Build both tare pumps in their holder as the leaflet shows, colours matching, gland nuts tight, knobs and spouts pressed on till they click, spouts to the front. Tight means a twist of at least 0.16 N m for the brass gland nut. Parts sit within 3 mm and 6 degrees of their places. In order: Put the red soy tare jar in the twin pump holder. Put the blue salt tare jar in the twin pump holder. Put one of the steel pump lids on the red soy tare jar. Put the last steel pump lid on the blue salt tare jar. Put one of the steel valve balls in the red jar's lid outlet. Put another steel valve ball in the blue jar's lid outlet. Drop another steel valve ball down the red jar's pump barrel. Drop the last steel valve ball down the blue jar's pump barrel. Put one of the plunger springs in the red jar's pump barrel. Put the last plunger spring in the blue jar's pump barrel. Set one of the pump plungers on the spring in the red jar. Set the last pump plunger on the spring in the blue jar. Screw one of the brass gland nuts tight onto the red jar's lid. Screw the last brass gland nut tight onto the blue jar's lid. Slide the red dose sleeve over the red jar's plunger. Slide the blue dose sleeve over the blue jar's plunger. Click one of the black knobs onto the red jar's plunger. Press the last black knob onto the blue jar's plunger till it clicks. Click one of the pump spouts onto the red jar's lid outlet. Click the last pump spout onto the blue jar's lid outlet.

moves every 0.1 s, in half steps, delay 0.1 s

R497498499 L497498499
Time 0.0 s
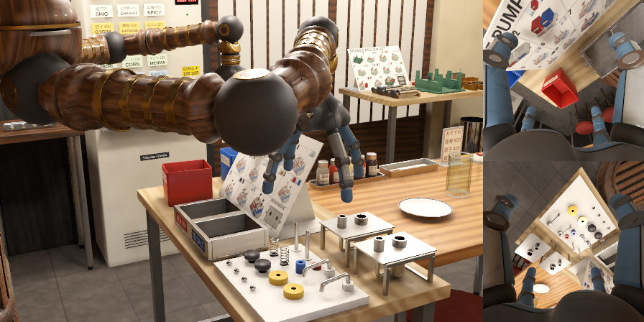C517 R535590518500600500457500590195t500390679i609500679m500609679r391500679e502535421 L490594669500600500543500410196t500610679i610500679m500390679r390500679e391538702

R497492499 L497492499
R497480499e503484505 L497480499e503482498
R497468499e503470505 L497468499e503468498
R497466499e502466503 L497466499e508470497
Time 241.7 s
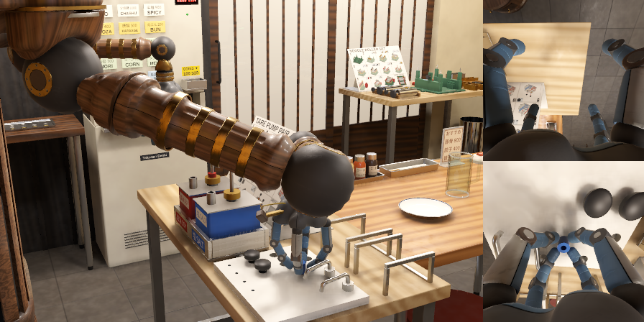C517 R532653546500600500527500596022t500479679i521500679m500521679r478500679e526566443 L435611704501600499407501536176t500598679i597500679m500402679r402500679e331536689

Rt500508496i488500494m500488494r512500494
Rt500511496i485500493m500485493r515500493
Ri487500494
hold
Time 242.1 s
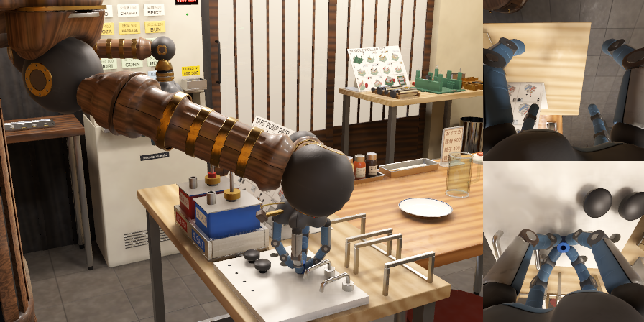C517 R532653546500600500527500596017t500481678i518500677m500518677r482501677e526566443 L435611704501600499407501536176t500598679i597500679m500402679r402500679e331536689

hold
hold
R499494498
R499472498
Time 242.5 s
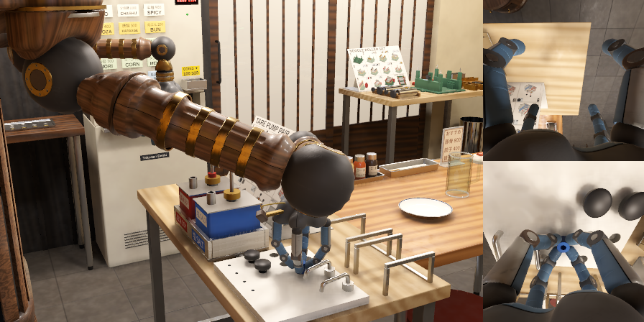C517 R532653546500600500527500596017t500481678i518500677m500518678r482501677e526566443 L435611704501600499407501536176t500598679i597500679m500402679r402500679e331536689

R499448498e509472499
R497424502502500499500e513460501
R490410510503502501500e513460505
R476410526504502502500e516464516
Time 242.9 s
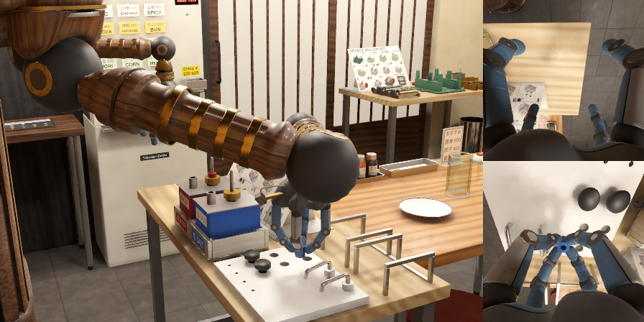C517 R531638547500600501527499596017t500481678i518500677m500518678r482501677e528559443 L435611704501600499407501536176t500598679i597500679m500402679r402500679e331536689

R466416540505502504500e518468534
R458424552504504502500
R454432560504504502500
R450440565505502504500
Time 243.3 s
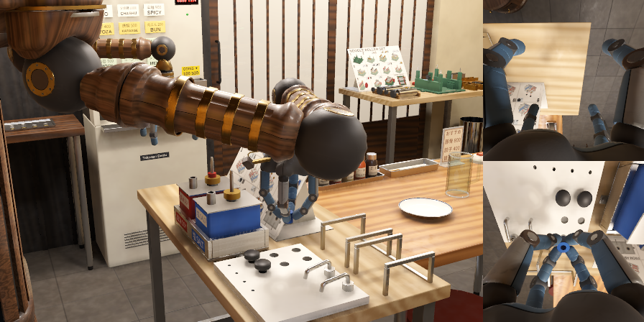C517 R522621559499600505530496595017t500481678i518500677m500518678r482501677e532553451 L435611704501600499407501536176t500598679i597500679m500402679r402500679e331536689

R447444565505502504500e516486569
R446448566505502504500e514480575
R445452569505504504500e512480579
R443456570505504504500
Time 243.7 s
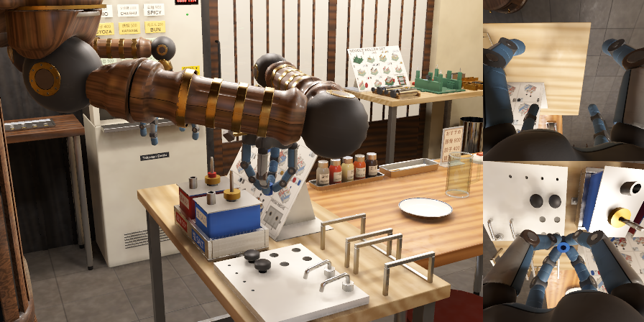C517 R510609574497600508532494595017t500481678i518500677m500518678r482501677e535548467 L435611704501600499407501536176t500598679i597500679m500402679r402500679e331536689

R443460573507502503500
R441464574507502503500
R445470571e498488583
R453482559504502502500e495492571
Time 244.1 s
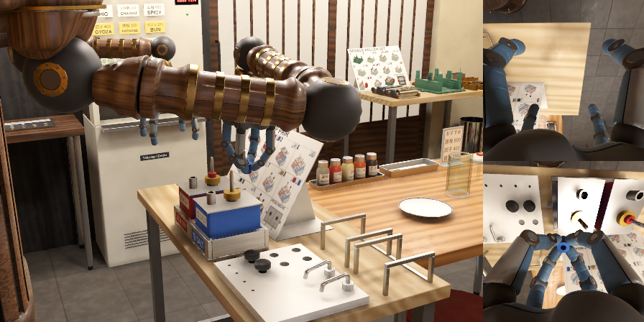C517 R498602591495599511534492594017t500481678i518500677m500518678r482501677e535546485 L435611704501600499407501536176t500598679i597500679m500402679r402500679e331536689

R463494545504502502500e495502549
R479498522504502502500
R493498504t500509495m499487494r512499494
hold
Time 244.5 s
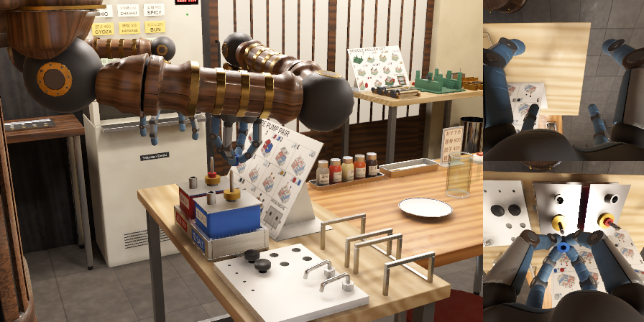C517 R493601597494599512535491593017t500481678i518500677m500518678r482501677e534546492 L435611704501600499407501536176t500598679i597500679m500402679r402500679e331536689

hold
hold
R495502496
R492506496
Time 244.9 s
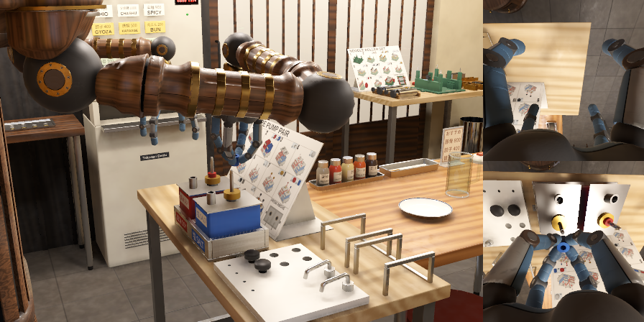C517 R493601597494599513535490593017t500481678i518500677m500518678r481500678e534546492 L435611704501600499407501536176t500598679i597500679m500402679r402500679e331536689

R494508495
R493506493
R491506494
R492508496
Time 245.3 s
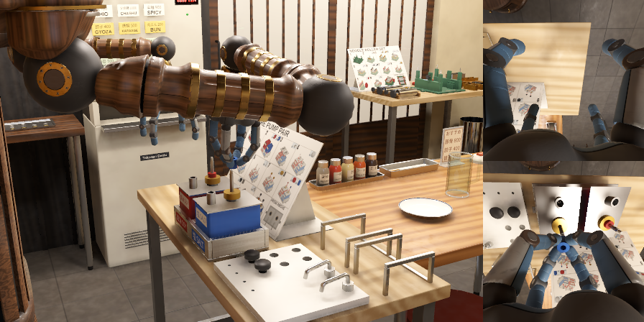C517 R491603597494599513535490593017t500481678i518500677m500518678r481500678e534548492 L435611704501600499407501536176t500598679i597500679m500402679r402500679e331536689

R495508496
R497508495
R499508496
R501504494
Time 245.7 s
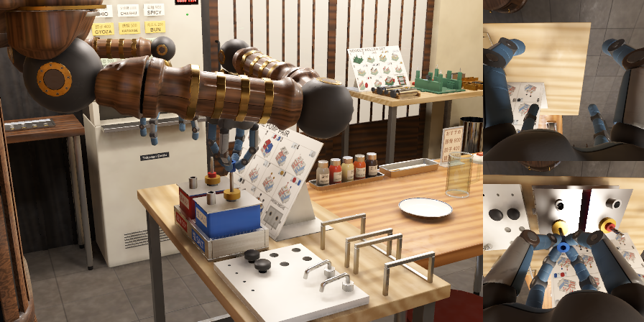C517 R491605596494599513535490593017t500481678i518500677m500518678r481500678e534549491 L435611704501600499407501536176t500598679i597500679m500402679r402500679e331536689

R501504494
R499508496
R499508498
R498504501499500498500
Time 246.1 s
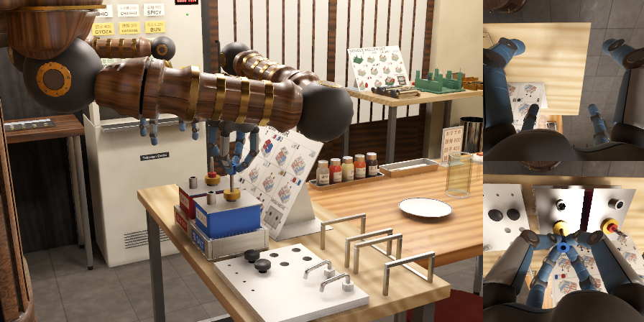C517 R491607596494599513535490593017t500481678i518500677m500518678r481500678e534550491 L435611704501600499407501536176t500598679i597500679m500402679r402500679e331536689

R495502503496500498500
R495500506492500496500
R495500506488500493500
R497500502486500493500
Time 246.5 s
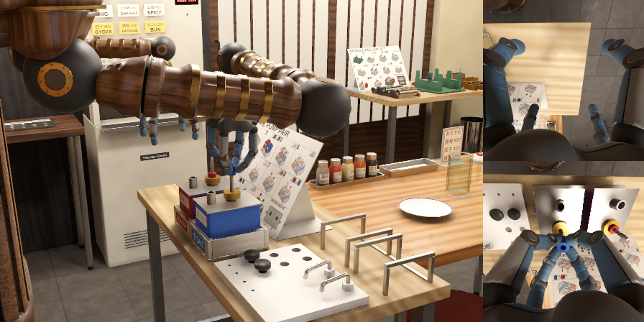C517 R490608597498600506535496594017t500481678i518500677m500518678r481500678e533548497 L435611704501600499407501536176t500598679i597500679m500402679r402500679e331536689

R499502498488500493500e496478534
R498504497492500496500m501487493r512500494
R499506496
R499508496
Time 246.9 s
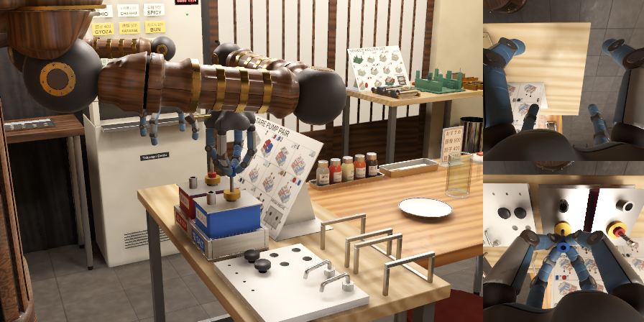C517 R490609597500600500535500594017t500481678i518500678m500518678r482500678e533545502 L435611704501600499407501536176t500598679i597500679m500402679r402500679e331536689

R499508496500500500500
R499510498
R499510498
R499510498
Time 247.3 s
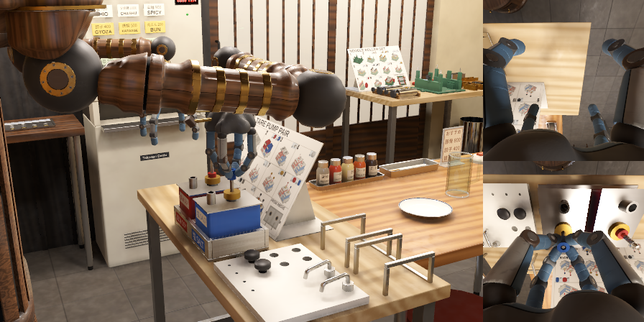C517 R490611597500600500535500594017t500481678i518500678m500518678r482500678e532546502 L435611704501600499407501536176t500598679i597500679m500402679r402500679e331536689

R498510497
R498510497
R499508498
R499508498
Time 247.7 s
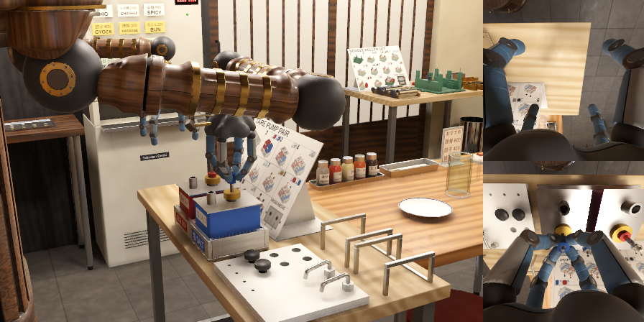C517 R490614597500600500535500594017t500481678i518500678m500518678r482500678e532548502 L435611704501600499407501536176t500598679i597500679m500402679r402500679e331536689

R498510497
R498510497
R501510497
R501510497
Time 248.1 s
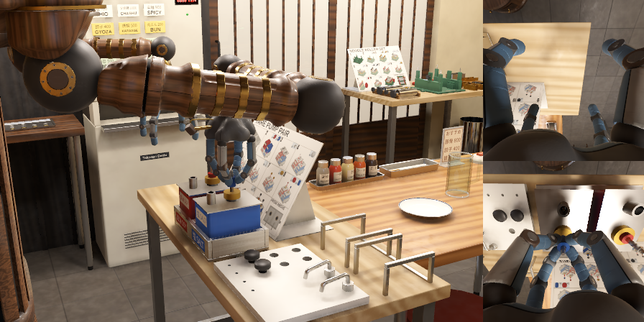C517 R490616597500600500535500594017t500481678i518500678m500518678r482500678e532549501 L435611704501600499407501536176t500598679i597500679m500402679r402500679e331536689

R498510497
R498510497
R499510498
R499508498t500507496i491500496m500490495r509500496
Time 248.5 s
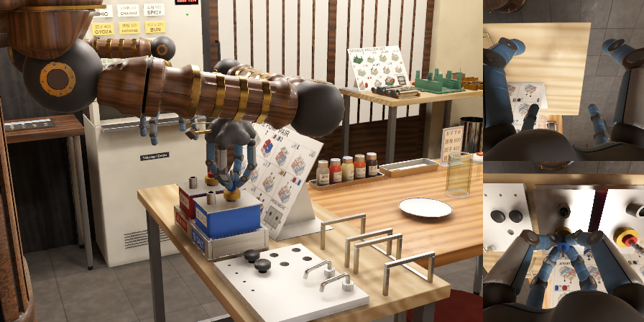C517 R490619597500600500535500594017t500481678i518500678m500518678r482500678e532551501 L435611704501600499407501536176t500598679i597500679m500402679r402500679e331536689

R498504497t500503499i497500499m500497499r503500499e499498503
Rt500499500i501500500m500501500r499500500
Rt500499500m500501500r499500500
Rt500498499i502500499m500502499r498500499
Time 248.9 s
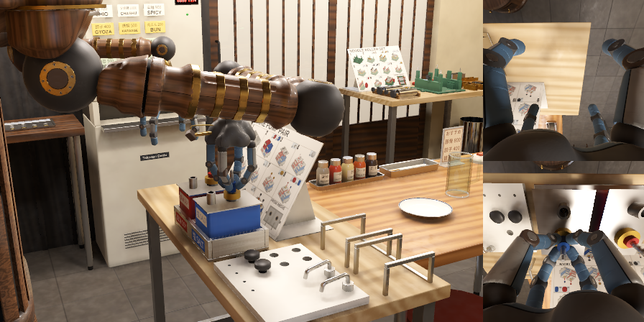C517 R490619597500600500535500594020t500480679i520500678m500520679r480501678e532551501 L435611704501600499407501536176t500598679i597500679m500402679r402500679e331536689

Rt500498499i502500499m500502499r498500499
Rt500496500i504500500m500504500r496500500
Rm500504500
Rt500497501i503500501m500504501r497500501
Ri502500501
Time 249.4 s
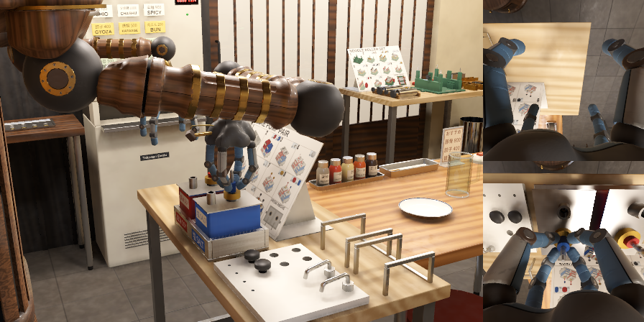C517 R490619597500600500535500594029t500476678i524500678m500524678r476501678e532551501 L435611704501600499407501536176t500598679i597500679m500402679r402500679e331536689

Rr498499501
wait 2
R501472497
R501442497t500497500i503500500m500503500r497500500
R499418496t500491500i509500500m500509500r492500500e506456505
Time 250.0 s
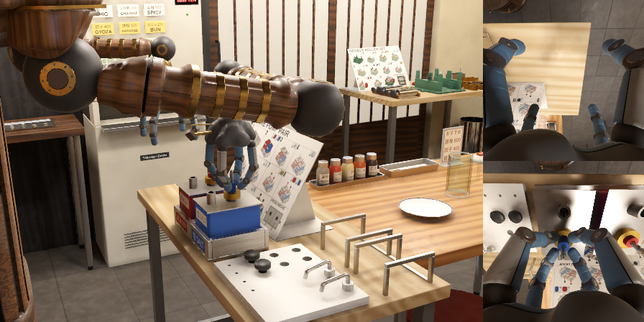C517 R490615597500600500535500594031t500475679i525500679m500525679r474500679e532548501 L435611704501600499407501536176t500598679i597500679m500402679r402500679e331536689

R500412493t500490500i511500500m500511500r490500500e506450505
R508428476e507464488
R515458454e510480462
R522496432e510502440
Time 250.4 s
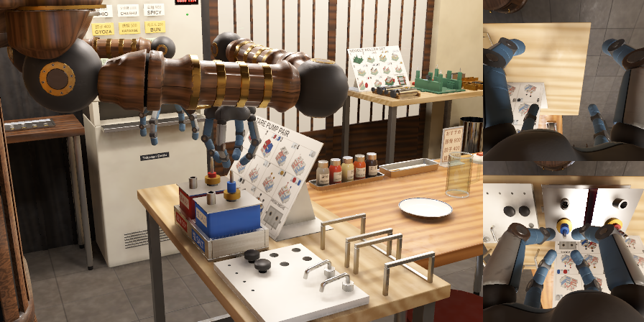C517 R492599592500600501535499594052t500464679i536500679m500536679r465500679e534540497 L435611704501600499407502536176t500598679i597500679m500402679r402500679e331536689

R525530420e509522421
R524552421e504536420
R522562429e500536425
R518570437
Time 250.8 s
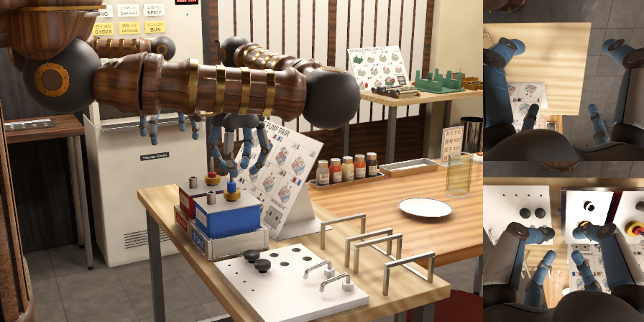C517 R497607578500600501535499594052t500464679i536500679m500537679r464500679e536546479 L435611703501600499407501536176t500598679i597500679m500402679r402500679e331536689

R517574440
R515580447
R515584454e486544451
R511586463e487538463
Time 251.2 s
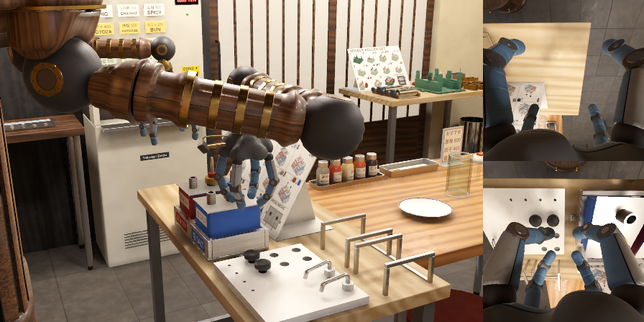C517 R501624566500600500535500594052t500464679i536500679m500537679r464500679e533556465 L435611704501600499407502536176t500598679i597500679m500402679r402500679e331536689

R507586471e486538473
R502574482
R500556490
R501530494
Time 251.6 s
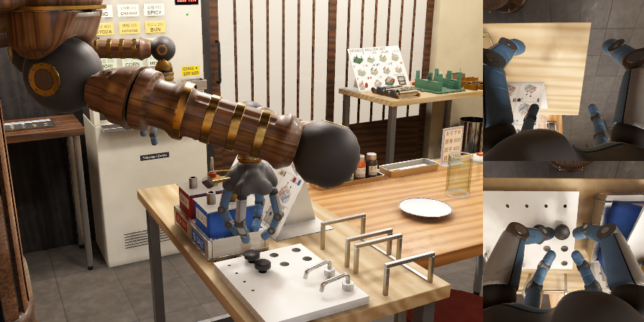C517 R502642561500600500535500594052t500464679i536500679m500537679r464500679e530564461 L435611704501600499407501536176t500598679i597500679m500402679r402500679e331536689

hold
hold
hold
hold
R499522498
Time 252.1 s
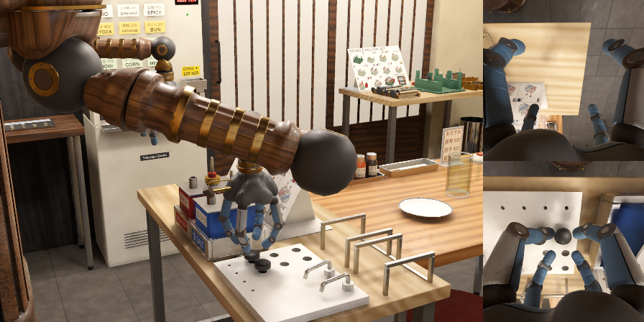C517 R503644561500600500535500594052t500464679i536500679m500537679r464500679e530564460 L435611704501600499407501536176t500598679i597500679m500402679r402500679e331536689

R499544496
R499544496
R499530496
R499514498
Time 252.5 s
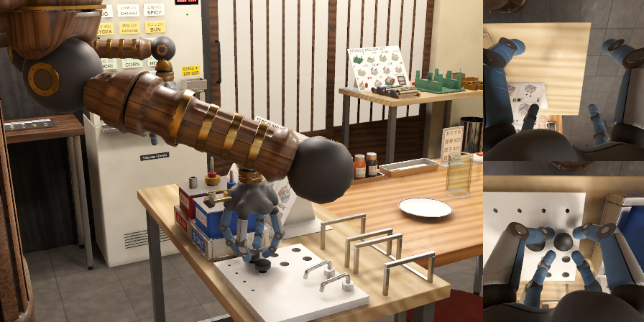C517 R503652561500600500535500594052t500464679i536500679m500537679r464500679e528569460 L435611704501600499407501536176t500598679i597500679m500402679r402500679e331536689

R499502498
hold
Rt500503500i498500500m500497500r503500500
Rt500508500i492500500m500492500r509500500
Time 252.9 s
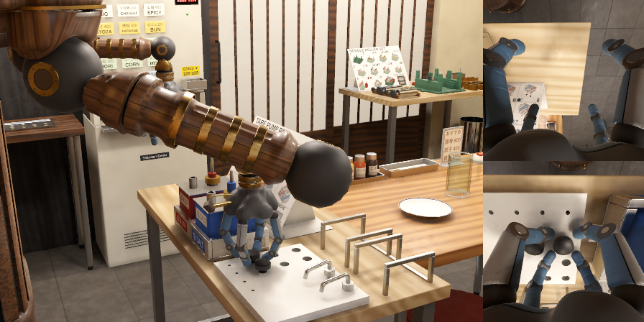C517 R503653561500600500535500594051t500465679i536500679m500536679r464500679e528569460 L435611704501600499407501536176t500598679i597500679m500402679r402500679e331536689

Rt500512500i489500500m500488500r513500500
Rt500510500i488500500m500488500r508500500
Rt500505500i495500500m500494500r507500499
Rt500504497i494500497m500493496r508500496
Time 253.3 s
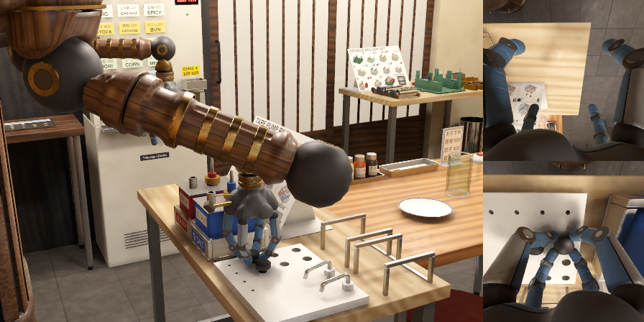C517 R503653561500600500535500594035t500473680i528500680m500528681r472500680e528569460 L435611704501600499407501536176t500598679i597500679m500402679r402500679e331536689

Rt500512493i484500491m500483490r519500490
Rt500518489i475500485m500474484r527500484
Rt500519489i473500484m499472484r528500483
Rt500519489i473500484m499472483r529500483
